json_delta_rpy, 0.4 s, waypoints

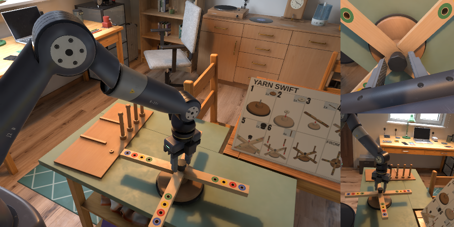R 500 -317 103, 0 -1 -100, 91 -42 0, 46. Base. Camera -12 -517 682, 74 35 -57, 45 -89 2

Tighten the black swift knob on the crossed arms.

{"arm": {"position": {"x": 0.0, "y": -0.7, "z": -0.4}, "rotation": {"roll": 0.0, "pitch": 0.0, "yaw": -0.4}, "grip": 0.03}, "base": {"forward": 0.3, "left": 0.3, "turn_left": 0.0}}
